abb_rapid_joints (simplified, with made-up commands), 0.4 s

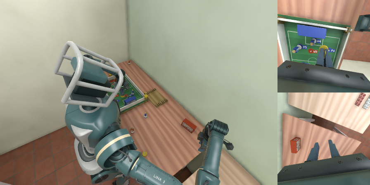R joints 99 67 -92 95 -86 96 -96, 461 -388 208, 1 0 -100, -84 -54 -1, 32. L joints 95 75 -100 138 88 -85 -33, 303 266 136, -1 -1 -100, -100 9 1, 3. Torso joints 388. Base. Camera 8 -433 925, 38 58 -72, 84 -54 1
T_ROB_R: MoveAbsJ [99.3,67.5,-92.4,94.6,-85.9,95.5,-95.7], v10, fine, tool0;
T_ROB_R: g_MoveTo 32.1;
T_ROB_L: MoveAbsJ [95.0,75.0,-99.8,137.6,87.6,-85.5,-32.9], v10, fine, tool0;
T_ROB_L: g_MoveTo 2.8;
Set_torso [387.5];
Set_base [0.0,0.0,0.0];

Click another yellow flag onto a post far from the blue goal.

T_ROB_R: MoveAbsJ [99.3,67.5,-92.3,94.5,-85.9,95.6,-95.7], v10, fine, tool0;
T_ROB_L: MoveAbsJ [93.7,97.3,-97.7,135.7,87.3,-87.6,-57.5], v300, fine, tool0;
T_ROB_L: g_MoveTo 0.0;
Set_base [0.0,0.1,0.0];
